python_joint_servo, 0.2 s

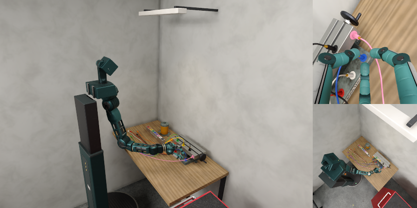R joints 62 12 85 -93 40 -100, 452 -436 963, 67 -48 -57, -64 1 -77, 24, tips 0 -20 153, 17 10 153, -18 10 153. Torso joints 734. Base. Camera -559 -1320 1940, 59 71 -37, 77 -64 2
arm.servo_j([1.083, 0.205, 1.490, -1.626, 0.702, -1.754])
arm.gripper.move(0.024)
arm.move_thumb(0.000, -0.020, 0.153)
arm.move_index(0.017, 0.010, 0.153)
arm.move_middle(-0.018, 0.010, 0.153)
torso.move(0.734)
base.move(0.000, 0.000, 0.000)

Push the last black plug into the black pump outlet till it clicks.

arm.servo_j([1.047, 0.110, 1.571, -1.538, 0.525, -1.674])
arm.move_thumb(0.000, -0.019, 0.153)
arm.move_middle(-0.018, 0.011, 0.153)
